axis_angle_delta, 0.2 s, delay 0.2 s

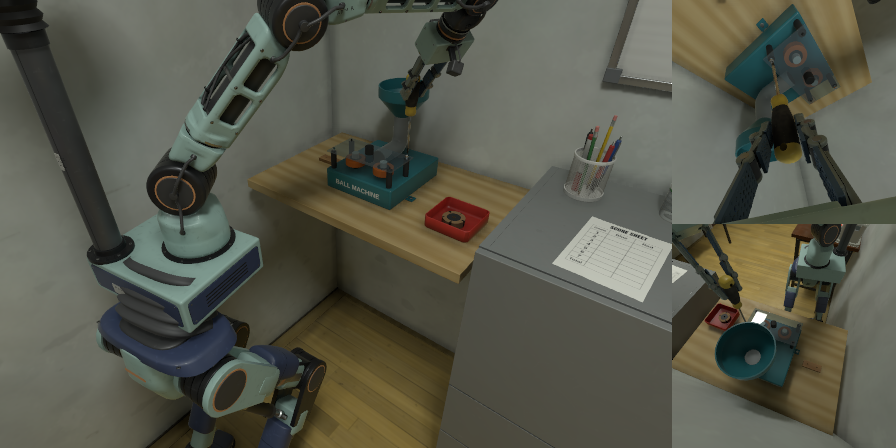R 538 -258 1098, 33 49 -81, -82 57 0, 32. Base. Camera -446 -622 1425, 70 43 -57, 50 -86 -2

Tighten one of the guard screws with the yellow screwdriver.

position: 0.3 0.2 -1.0; rotation: -0.88 0.48 -0.02 0.4; gripper: 3.0
